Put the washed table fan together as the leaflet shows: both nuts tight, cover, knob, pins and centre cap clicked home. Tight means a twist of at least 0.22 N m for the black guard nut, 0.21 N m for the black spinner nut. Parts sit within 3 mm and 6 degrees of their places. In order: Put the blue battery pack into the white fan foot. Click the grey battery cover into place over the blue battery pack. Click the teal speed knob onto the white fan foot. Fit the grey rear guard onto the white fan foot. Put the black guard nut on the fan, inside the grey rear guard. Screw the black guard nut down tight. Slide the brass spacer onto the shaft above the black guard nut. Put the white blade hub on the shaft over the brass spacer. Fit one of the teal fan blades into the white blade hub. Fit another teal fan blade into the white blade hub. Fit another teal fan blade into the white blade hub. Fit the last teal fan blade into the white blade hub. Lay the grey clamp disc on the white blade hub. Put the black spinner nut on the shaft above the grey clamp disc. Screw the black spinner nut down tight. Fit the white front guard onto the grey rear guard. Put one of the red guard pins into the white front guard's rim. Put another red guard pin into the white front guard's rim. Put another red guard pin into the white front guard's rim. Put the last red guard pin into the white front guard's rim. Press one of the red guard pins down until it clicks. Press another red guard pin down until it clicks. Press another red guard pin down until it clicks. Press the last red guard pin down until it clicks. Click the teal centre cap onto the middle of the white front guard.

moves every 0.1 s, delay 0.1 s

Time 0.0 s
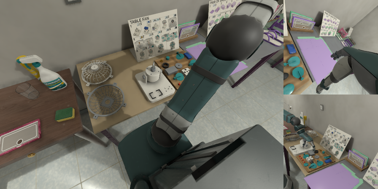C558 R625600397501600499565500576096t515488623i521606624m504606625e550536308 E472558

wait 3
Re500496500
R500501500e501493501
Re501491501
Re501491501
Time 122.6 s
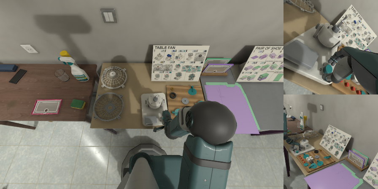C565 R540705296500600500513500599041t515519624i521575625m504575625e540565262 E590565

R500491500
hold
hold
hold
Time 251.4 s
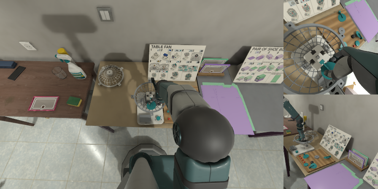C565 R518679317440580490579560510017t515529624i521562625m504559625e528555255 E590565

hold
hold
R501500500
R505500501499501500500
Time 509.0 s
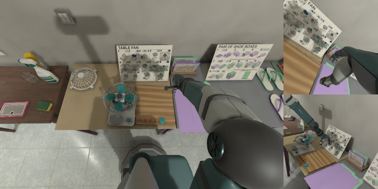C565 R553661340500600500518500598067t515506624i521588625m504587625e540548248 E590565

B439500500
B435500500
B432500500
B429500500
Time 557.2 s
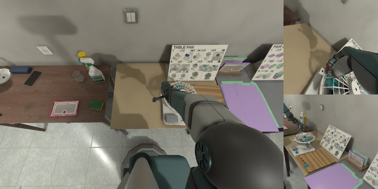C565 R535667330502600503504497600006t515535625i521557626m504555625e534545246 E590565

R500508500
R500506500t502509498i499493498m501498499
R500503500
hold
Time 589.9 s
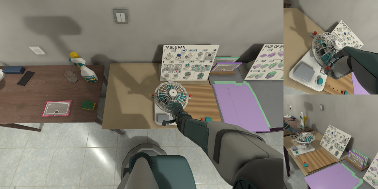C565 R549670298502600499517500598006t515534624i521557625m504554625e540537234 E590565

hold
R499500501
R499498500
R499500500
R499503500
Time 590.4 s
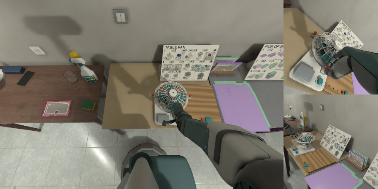C565 R549670297502600499517501598006t515534624i521557625m504554625e539537233 E590565

R499504500
hold
hold
R500500501
R501498502
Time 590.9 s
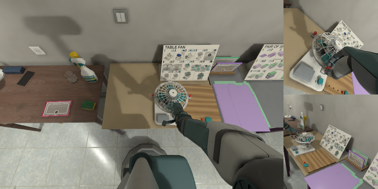C565 R549670298502600499517500598006t515534624i521557625m504554625e540537234 E590565

R501500502
R501503501
R500504501
hold
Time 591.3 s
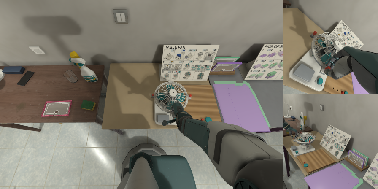C565 R549670298502600499517501598006t515534624i521557625m504554625e540537234 E590565

Rt499511497m500498499
hold
R500502502
R500498502
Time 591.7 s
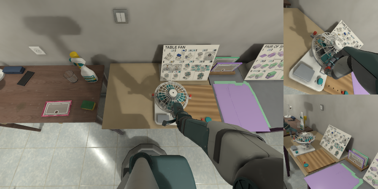C565 R550670298502600499517500598006t515534624i521557625m504554625e540537234 E590565

R500493501
R500489501
R499489500
R499493500m500495498
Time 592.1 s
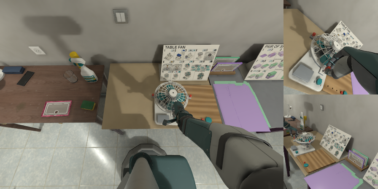C565 R550667298502600499517501598006t515535624i521557625m504555625e539536231 E590565

R500497500
hold
hold
hold
hold
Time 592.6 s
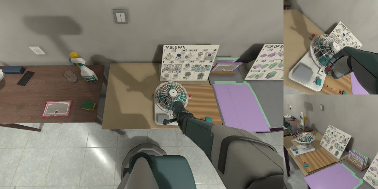C565 R549666298502600499517501598006t515535624i521557625m504555625e539535230 E590565

hold
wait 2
R500502499502500500500
R500504498504500499500
R500506498507500499500
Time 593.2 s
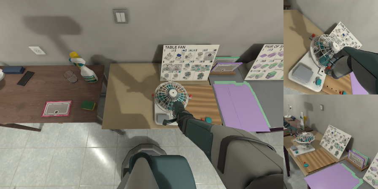C565 R549666298502600500518499598006t515535624i521557625m504555625e539535230 E590565

R500507498508500499500
R500508498505500499500
R500507499
R500507499501500500500
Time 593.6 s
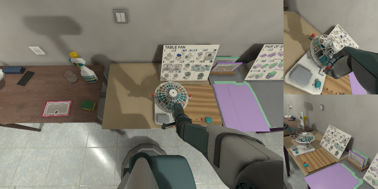C565 R549669297504600509518491598006t515535624i521557625m504555625e539537233 E590565

R500505499
R500503499
hold
hold
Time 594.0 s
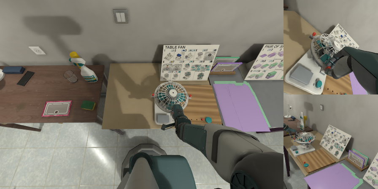C565 R549671297504599509518490598006t515535624i521557625m504555625e540538235 E590565

R500503500t500512496i500494498m501493496
R499505500t500513496i500493498
R499506500
R500506500m501494497
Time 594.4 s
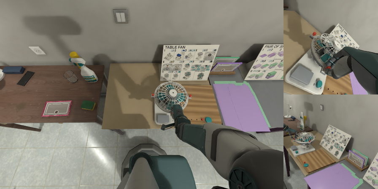C565 R549672297504599510518490598005t515535624i521557625m504555625e540539236 E590565

hold
hold
hold
R499502501t500507498i499497499m500497499
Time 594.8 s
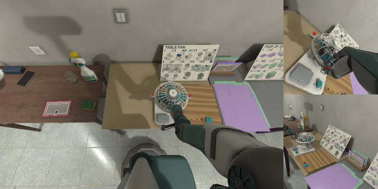C565 R550672297504599510518489598005t515535624i522557625m504555625e540539237 E590565

R499501501t499500500i499500500m499500500
Rt500498500i500502500m500502500
Rt500496500i501504500m500505500
R500501501t500493500i501508500m500509500
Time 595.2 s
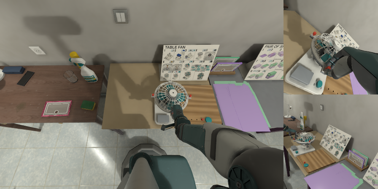C565 R549672297504599510518489598008t515534624i521558625m504555625e540539237 E590565

R500500501t500493500i500508500m501512500
R499497502t500497500i499505500m501514501
R500492503m501515502
R503486503499500500500m500515503
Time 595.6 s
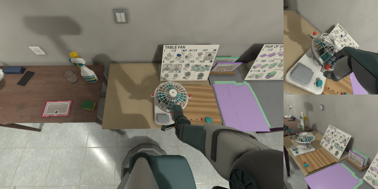C565 R549672297504599510518490598021t515527624i521566625m504560622e540539236 E590565

R505483502499501500500m500514503
R506486502500501500500m500511503
R506491500500501500500m500498501
R504495499m500493500
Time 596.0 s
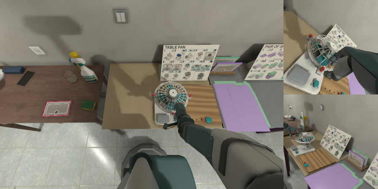C565 R552666297504599509520490598028t515528624i521566625m504575626e540535230 E590565

Rm500492499
R500500500500500500500
R500500500
hold
hold
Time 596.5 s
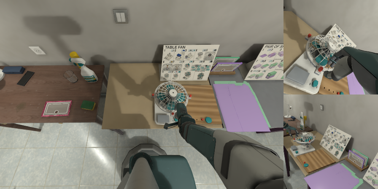C565 R552665297505599509520490597024t515528624i521566625m504567625e540534229 E590565

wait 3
R501494500t500498500i500502500m500501500
R503489500500501500500
R512491503499502500500
R523498506498504499500
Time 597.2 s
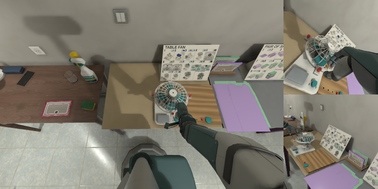C565 R553663297505599509521490597026t515527624i521568625m504567625e539533227 E590565

R535509509497506499500
R544518509497507499500
R551523507496508498500
R556524505496508498500
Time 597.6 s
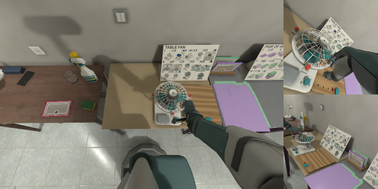C565 R566666300506600505528494596027t515526624i521568625m504567625e545536231 E590565

R558524502496508498500
R558525499496508499500
R558525496496508499500
R556527493497508499500
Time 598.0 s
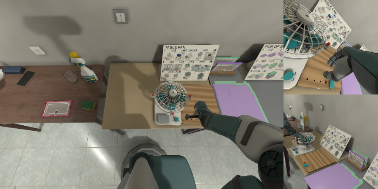C565 R589676302508600498539499592027t515526624i521568625m504567625e557545239 E590565

R549534492497507499500
R540542491497505499500
R526545494499503499500
R514542496500502499500
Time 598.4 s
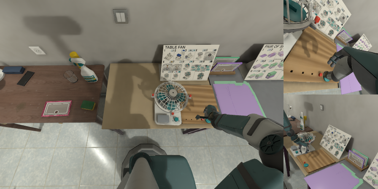C565 R609690299507599492548504588027t515526624i521568625m504567625e571558244 E590565

R505530497
R502518498
R500509499
R500503500500500500500
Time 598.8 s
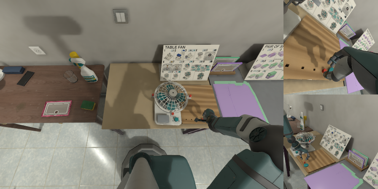C565 R612704298508599491549504587027t515526624i521568625m504567625e577568249 E590565

hold
hold
hold
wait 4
R494499501500499500500
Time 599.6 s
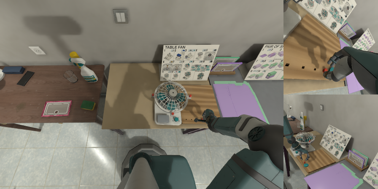C565 R612704298508599491549504587027t515526624i521568625m504567625e577569249 E590565

R486497502500497500500
R473494503500495500500
R462492504500493500500
R457491504500491500500
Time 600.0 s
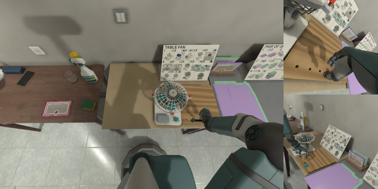C565 R606703299508599492546504589027t515526624i521568625m504567625e574567250 E590565

R457491503500491500500
R467493502500494500500
R479496501500496500500
R489499501
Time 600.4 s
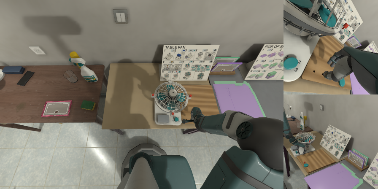C565 R589699300510599493535503594027t515526624i521568625m504567625e566562252 E590565

hold
hold
hold
B501500500
B508500500
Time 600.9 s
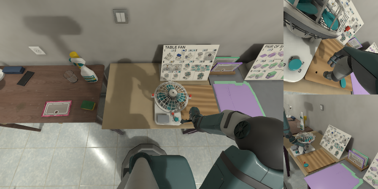C565 R587699300509599493533503594027t515526624i521568625m504567625e564562252 E590565

B520500500
B534500500
B547500500
B556500500
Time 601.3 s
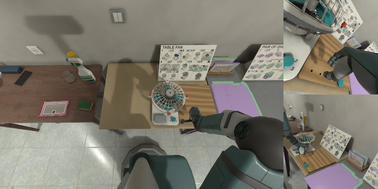C565 R588699300510599493534503594027t515526624i521568625m504567625e565562252 E590565

B560500500
B560500499
R500500500500500500500 B557500499
B550500500
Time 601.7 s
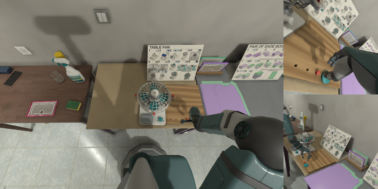C565 R587699300509599493534504594027t515526624i521568625m504567625e564562252 E590565

B539500500
R498499499 B525500500
hold
hold
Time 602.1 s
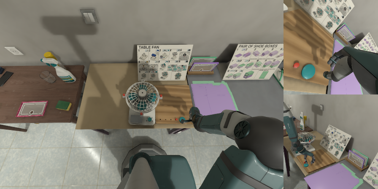C565 R587700300509599493534504594027t515526624i521568625m504567625e563562252 E590565

hold
hold
hold
R494501500500499500500
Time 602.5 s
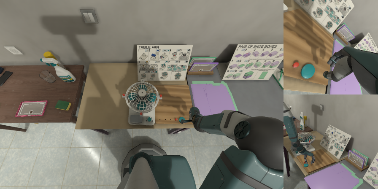C565 R587699300509599493534504594027t515526624i521568625m504567625e564561252 E590565

R486502499500497500500
R475505498500495500500
R465508497500493500500
R460509495500492500500
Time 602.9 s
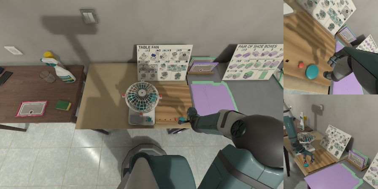C565 R582700300510599493530504595027t515526624i521568625m504567625e561562254 E590565

R460508494500492500500
R470506495500493500500
R480504497500496500500
R490502499
